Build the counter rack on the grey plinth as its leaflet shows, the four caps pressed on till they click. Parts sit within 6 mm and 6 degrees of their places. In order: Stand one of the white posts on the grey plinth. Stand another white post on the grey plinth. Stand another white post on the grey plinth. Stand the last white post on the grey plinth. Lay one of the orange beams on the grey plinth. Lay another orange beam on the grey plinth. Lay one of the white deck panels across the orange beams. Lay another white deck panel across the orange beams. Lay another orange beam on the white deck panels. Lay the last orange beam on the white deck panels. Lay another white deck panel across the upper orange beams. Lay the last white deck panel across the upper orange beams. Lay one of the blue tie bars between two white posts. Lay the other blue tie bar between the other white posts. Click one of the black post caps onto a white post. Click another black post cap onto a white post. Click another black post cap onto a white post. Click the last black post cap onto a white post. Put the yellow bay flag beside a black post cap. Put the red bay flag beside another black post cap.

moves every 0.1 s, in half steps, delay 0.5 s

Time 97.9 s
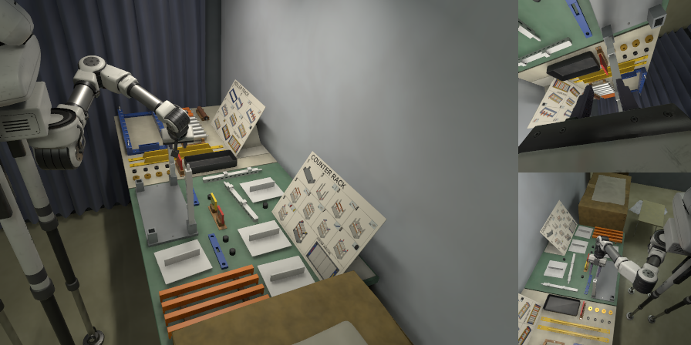C533 R434669551486578561403502475042e364600554

R560524460475532503500
R560524460475532503500
R559522462476530504500
R556520461476528504500
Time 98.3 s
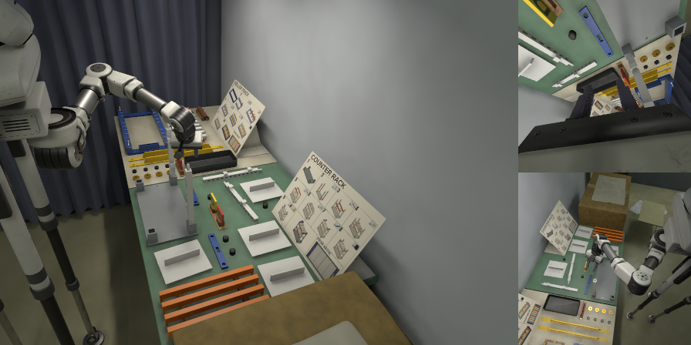C533 R446674543499587549400501496042e368607556

R548518467481526504500
R536514475485520503500
R521508485492512503500
hold
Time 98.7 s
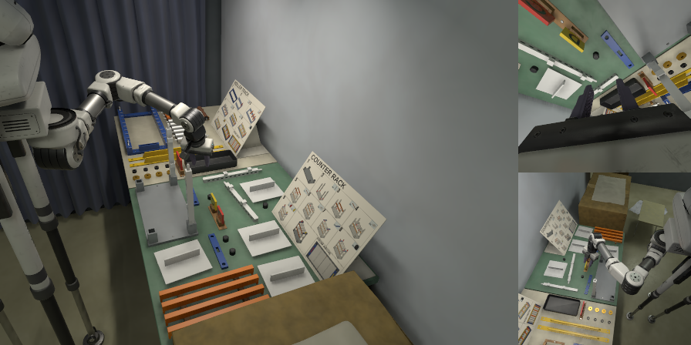C533 R460679535507595530402501520042e377615557

hold
R498500501
hold
hold
